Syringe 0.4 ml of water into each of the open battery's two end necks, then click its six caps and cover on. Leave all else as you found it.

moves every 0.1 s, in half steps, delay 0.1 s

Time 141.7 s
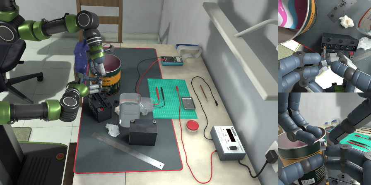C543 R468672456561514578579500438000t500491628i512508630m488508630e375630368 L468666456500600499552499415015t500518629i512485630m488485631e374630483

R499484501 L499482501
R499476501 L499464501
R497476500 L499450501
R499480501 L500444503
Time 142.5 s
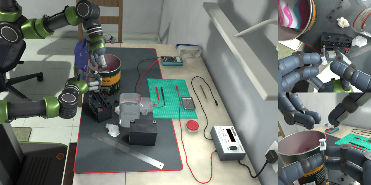C543 R468667456561514578579500438000t500491628i512508630m488508630e373630367 L469655456500600499551499414014t500516629i512485631m488485631e378630482

R509482466488508525500 L589534525504536501500
R511496453484512535500 L603558529503540500500
R515506444481516541500 L603580531500542500500
R515512438480518542500 L594600531499540499500
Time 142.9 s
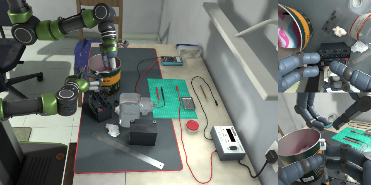C543 R469665450562527574576506435000t500491628i512508630m488508630e370629366 L483661460499600501534502406014t500516629i512485631m488485631e392630481

R515514435478520543500 L582612527496534499500
R515516435481522544500 L558616519497524497500
R517516437481522544500 L534614512497514497500
R517520437481524544500 L513614507
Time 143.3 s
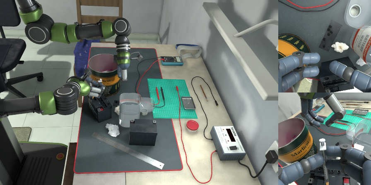C543 R472667439560549563566515426000t500491628i512508630m488508630e368629367 L496679463499600500517500401014t500516629i512485631m488485631e405628482

R518520438482526542500 L504610504
R518524438482526542500 L500596503
R518526438484528541500 L497578503
R517528439482528539500t500510494i500491495 L497550503
